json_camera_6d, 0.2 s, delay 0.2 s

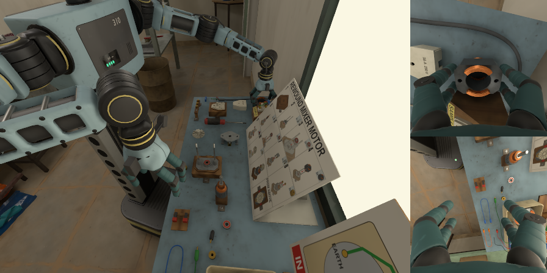R -107 99 436, 7 71 70, 96 15 -25, 86, tips 19 -51 131, 19 51 131, -19 51 131, -19 -51 131. L 294 -180 985, 8 71 70, 99 -11 0, 72, tips 19 43 131, 19 -45 131, -19 -45 131, -19 43 131. Base. Camera 619, -7 -71 -70
{"right": {"position": [-0.107, 0.099, 0.436], "rotation": [0.284, -0.687, 0.668, 0.956, 0.150, -0.252], "gripper": 0.086, "thumb": [0.019, -0.051, 0.131], "index": [0.019, 0.051, 0.131], "middle": [-0.019, 0.051, 0.131], "ring": [-0.019, -0.051, 0.131]}, "left": {"position": [0.294, -0.180, 0.985], "rotation": [-0.080, -0.692, 0.718, 0.994, -0.110, 0.004], "gripper": 0.072, "thumb": [0.019, 0.043, 0.131], "index": [0.019, -0.045, 0.131], "middle": [-0.019, -0.045, 0.131], "ring": [-0.019, 0.043, 0.131]}, "base": [0.000, 0.000, 0.000]}

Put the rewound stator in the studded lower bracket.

{"right": {"position": [-0.106, 0.099, 0.436], "rotation": [0.284, -0.688, 0.668, 0.956, 0.150, -0.252], "gripper": 0.086, "thumb": [0.019, -0.051, 0.131], "index": [0.019, 0.052, 0.130], "middle": [-0.019, 0.051, 0.132], "ring": [-0.019, -0.051, 0.132]}, "left": {"position": [0.293, -0.201, 0.964], "rotation": [-0.080, -0.692, 0.718, 0.994, -0.111, 0.004], "gripper": 0.056, "thumb": [0.019, 0.015, 0.126], "index": [0.019, -0.002, 0.121], "middle": [-0.019, 0.001, 0.120], "ring": [-0.019, -0.001, 0.120]}, "base": [0.000, 0.000, 0.000]}
